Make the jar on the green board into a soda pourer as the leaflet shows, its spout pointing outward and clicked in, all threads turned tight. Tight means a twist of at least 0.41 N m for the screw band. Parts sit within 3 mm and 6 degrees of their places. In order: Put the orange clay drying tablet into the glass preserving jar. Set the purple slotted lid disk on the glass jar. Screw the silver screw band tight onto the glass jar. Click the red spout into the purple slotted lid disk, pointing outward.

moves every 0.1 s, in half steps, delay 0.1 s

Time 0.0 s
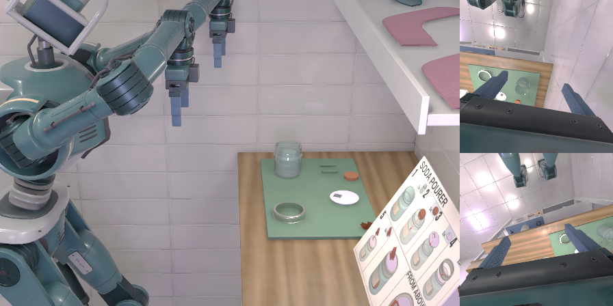C525 R469652623500600500508500600110e449608552 L491653735500600500509500600110e463614667

hold
R505504497500502500500 L512500504506502499500
R512512493500504500500 L531500509514508496500
R519522486500506500500 L551500511523514491500
R526530482500508500500 L559498509525516487500e509538480
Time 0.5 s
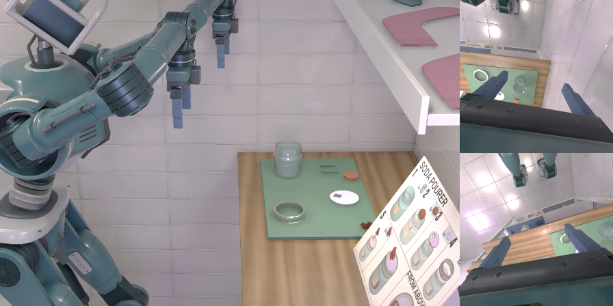C525 R471654622500600500510500599110e449609551 L495654736502600506513493599110e463615667

R531534479500510500500 L557496505525518483500e527584483
R538536477500512500500 L555496497525522480500e534614486
R541540475500512500500 L556494487525524480500e526618489
R542542472500514500500 L555490476528530476500e516608495
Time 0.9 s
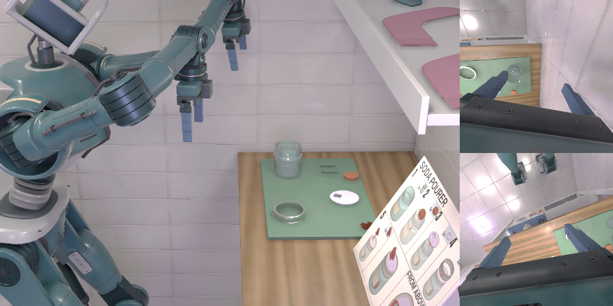C525 R478661618500600500518500598110e450613549 L507653737516596524524473593110e468630664

R543546471502514499500 L554486465529536475500e506610491
R547548469500516500500 L553484449535546472500e497620495
R547546469500516500500 L550480432538554470500e487618494
R547550469500516500500 L540484412545562470500e475622494
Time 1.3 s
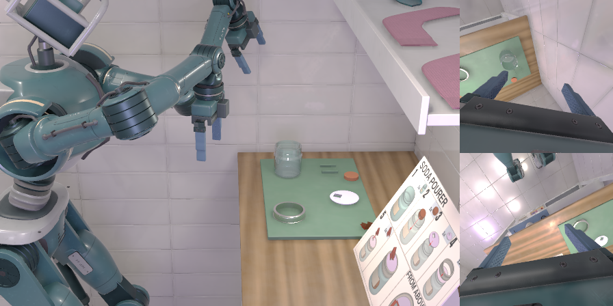C525 R487670611499600500528500596110e451619546 L518650728541584536541448575110e469653662

R547548469501514497500 L528482399549566473500e468620501
R544550469499514498500 L512486392550566479500e467616520
R545546470500514500500 L500490392553564484500e470608544
R546546472500514500500 L489498392557562489500e466592537
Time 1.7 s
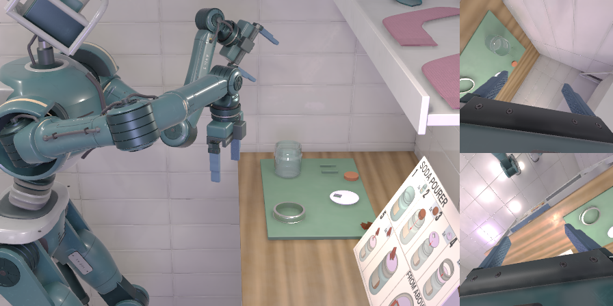C525 R496681605500600500538501592110e453624544 L523646707571561535554421527110e464678663

R542542472500514500500 L482502394559558493500e461572517
R533534478499512498500 L473502394560556494500e458560504
R525528483501508497500 L466504397561554493500e460554510
R521520488502506499500 L460510400562552495500e464550517
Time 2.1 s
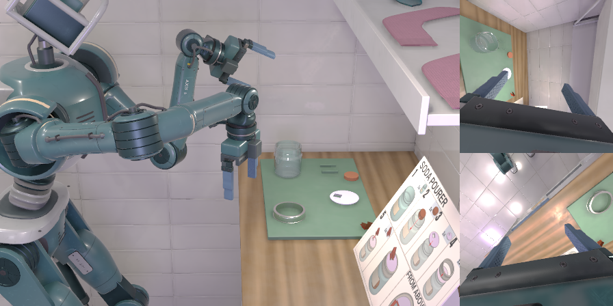C525 R504689600500600500546500589110e454629544 L518647684587544524550419469110e456694667

R515514491500504500500 L458514404563548497500e470542520
R507508496 L455516406566548497500e469536514
L450518409565546496500e474530518
L448518414562544495500e482524525
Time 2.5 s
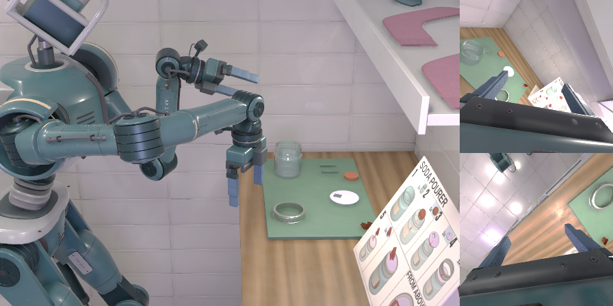C525 R507692598500600500548500588110e455630544 L509650664594534509528444422110e448704671

L454520425556540496500e490516522
L466516444543530497500e486512504
L477510465528518497500e480510491
L488502484513510499500e487506489
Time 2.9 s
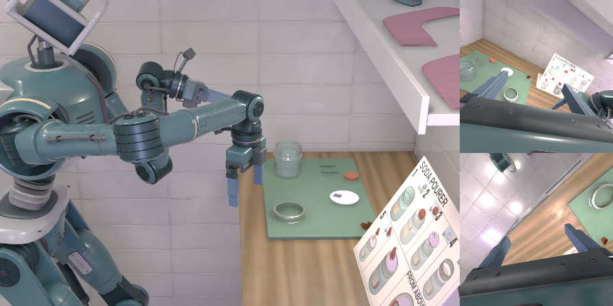C525 R506692598500600500548500588110e455630544 L500654649595531496504476403110e445708674

hold
hold
hold
hold
hold
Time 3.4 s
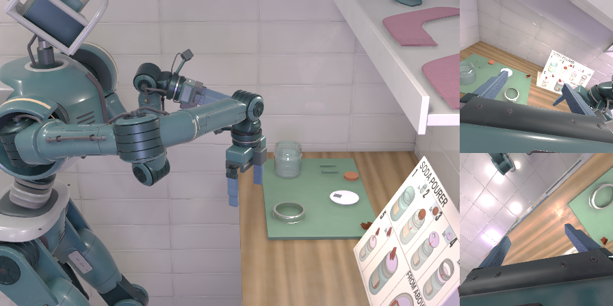C525 R506692598500600500548500588110e455630544 L499654648595531495501479402110e443709673

B502501504
B508502514
B515503527
B522505540
B528508552
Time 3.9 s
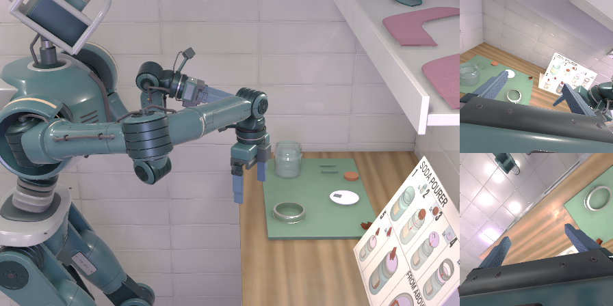C525 R511692603500600500545500589110e461630547 L502654653595531498505479402110e445709676

B534510561
B538511569
B541512575
B542512578
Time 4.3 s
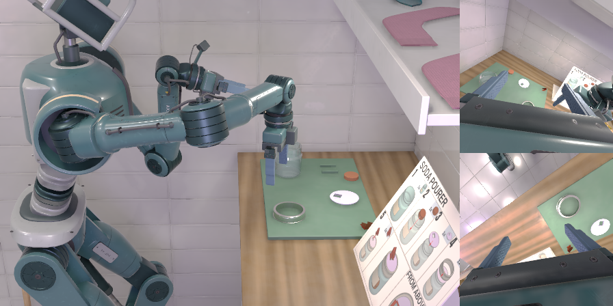C525 R529692629500600500529500596110e489630565 L512654676594531515522479405110e451709689

B543513580
B542513578
B541512575
B538511569
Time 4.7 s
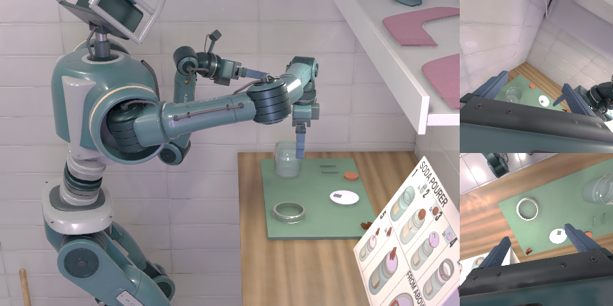C525 R546692667500600500506500600110e522630596 L518655709588531535543479412110e456709707

B534510563
B528508552
B522506542
B516504529
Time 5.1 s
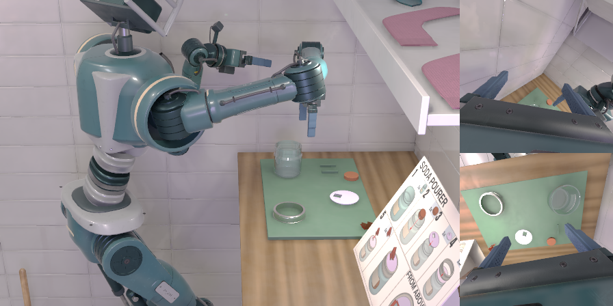C525 R553692700500600499488501599110e542630626 L518655736580531551558479421110e457709723

B509502515
hold
hold
hold
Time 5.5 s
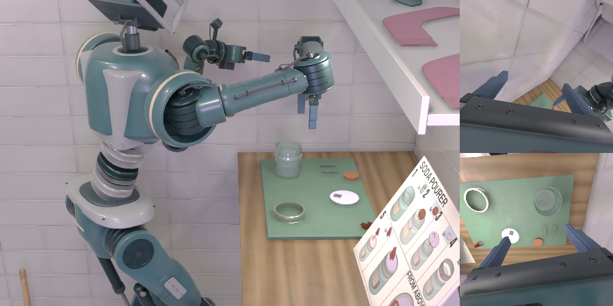C525 R554692710500600499483501598110e547630635 L517655744577531555562479425110e457709728

hold
hold
R516508500500500500460 L507522489503504501500
R536516502500502500460 L514546477505508501500
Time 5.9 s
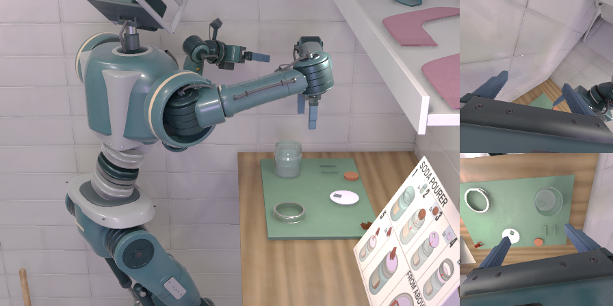C525 R553692709500600500483500598110e547630635 L517654744577531555562479425110e457709728

R556528504500510500460 L521570469508512502500
R569536505500516500462 L525582464508514502500e425544511
R580548505500526500500 L526590458508516502500e420540515
R583554506500538500500 L528590457508516502500e427532514
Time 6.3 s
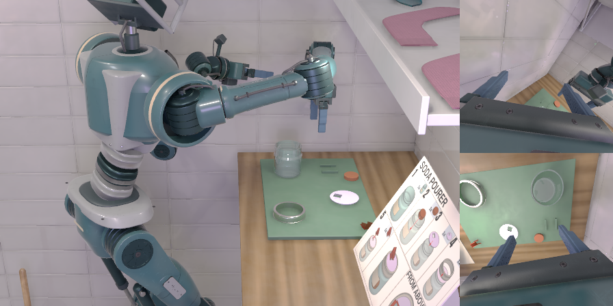C525 R564697710500600500489500599082e547634637 L521667738581529551557484419110e445717728

R580562505502550499500 L528588457510516501500e433524513
R576568506502558499500 L528590457511516503500e440518513
R568576503502560499500 L525590457509516504500e449512512
R558582503501560497500 L525588457509516504500
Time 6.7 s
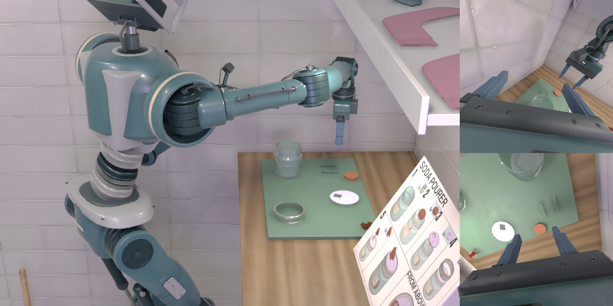C525 R580709711499600500521500598062e547643645 L527686729586527544548491413110e431722731

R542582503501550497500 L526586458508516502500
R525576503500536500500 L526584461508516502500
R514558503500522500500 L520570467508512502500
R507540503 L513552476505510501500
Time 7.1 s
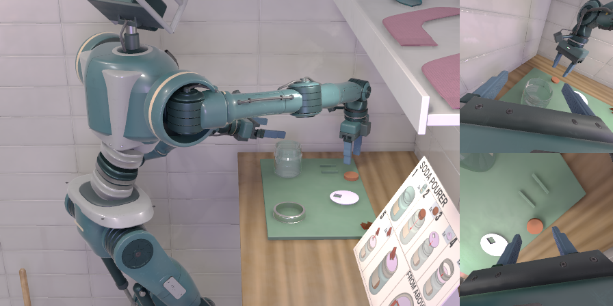C525 R589726711499600500554501584062e544654654 L532704720590526536538497407110e424724732

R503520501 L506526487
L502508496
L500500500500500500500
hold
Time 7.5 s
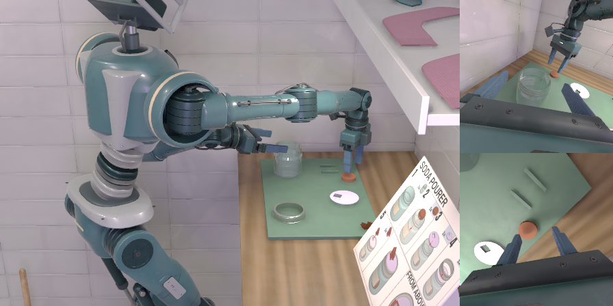C525 R590732711500600500557500582062e542657657 L534711717591526532534500406110e422724732

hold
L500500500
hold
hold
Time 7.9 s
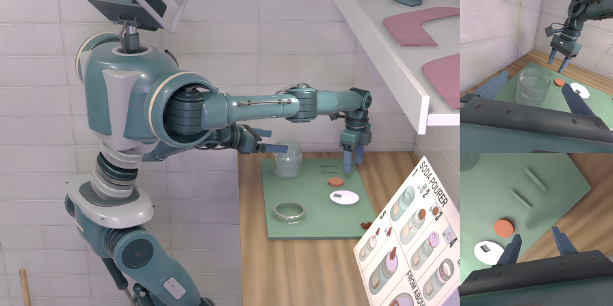C525 R590731711500600500557500582062e542657656 L534711717591526533534500406110e422724732

hold
R486500488
R468502475
R453502461500502500500
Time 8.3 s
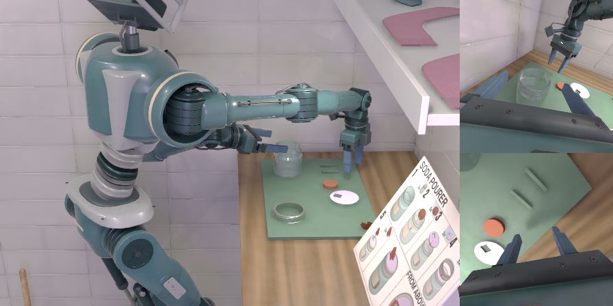C525 R589731711500600500557500582062e543657654 L534711717591526533534500406110e422724732

R445502456
R450502460
R464500471
R481500484
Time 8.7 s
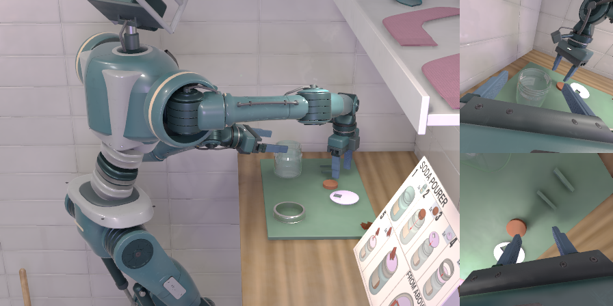C525 R579732702501600500558500582062e549652638 L534711717591526532534500406110e422724732

R494500494
hold
hold
hold
R492500495 L505518501e500500507
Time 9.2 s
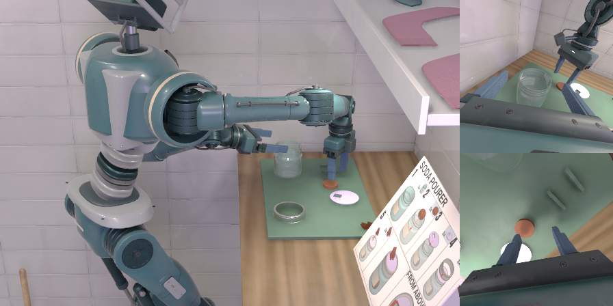C525 R576732700500600500558500582062e549651635 L534711717591526533534500406110e422724732

R485502490 L511540503e496500509
R481506484 L518558506502502499500
R478510483 L523566507
R483518487 L530564510500502500500
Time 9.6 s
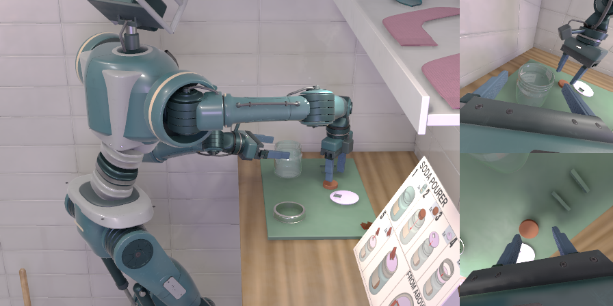C525 R574732699500600500558500582062e549650633 L536718718591526532533500406110e422724733

R489522493500500500491 L534556510498502501490
R495522496 L533538513
R499516498 L528524511
L518512506
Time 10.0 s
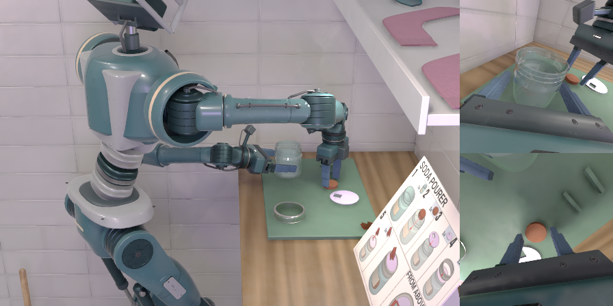C525 R571736697500600500558500582053e550652631 L542729720591526531532500405100e424724733

hold
R500500500
R500500500500500500477 L500498500501500502474
hold
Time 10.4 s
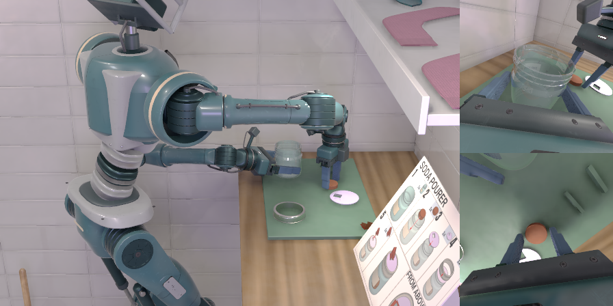C525 R571737697500600500558500582053e550652631 L545731721591526531532500405100e425723732

L500500500
hold
R500496500
R498478501e501482497
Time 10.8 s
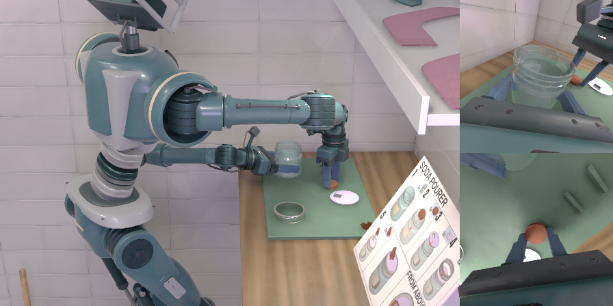C525 R571737697500600500558500582041e550652631 L545731721591526531532500405084e426723733

R495454503500502500500e503470493
R484426512500506500500e500460493
R470410523500512500500e499454503
R452406536498520501500e496450512
